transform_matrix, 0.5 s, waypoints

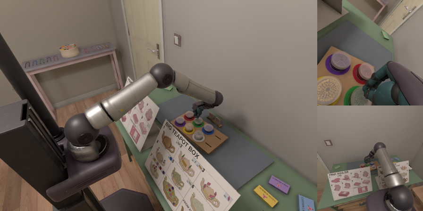R 677 73 85, 0 0 -100, 12 99 0, 0, tips 15 43 124, 23 50 125, 6 49 124, -10 43 55, -22 42 50. Base. Camera 113 -509 816, 36 70 -62, 86 -50 -7
matrix: -0.993 0.116 0.005 0.677 0.116 0.993 0.000 0.073 -0.005 0.000 -1.000 0.085; gripper: 0.000; thumb: 0.015 0.043 0.124; index: 0.023 0.050 0.125; middle: 0.006 0.049 0.124; ring: -0.010 0.043 0.055; little: -0.022 0.042 0.050
base: 0.000 0.000 0.000

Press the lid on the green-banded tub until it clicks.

matrix: -0.993 0.116 0.004 0.677 0.116 0.993 -0.001 0.060 -0.004 -0.001 -1.000 0.061; thumb: 0.016 0.049 0.121; index: 0.023 0.047 0.124; middle: 0.006 0.047 0.123; ring: -0.010 0.043 0.057; little: -0.021 0.042 0.052
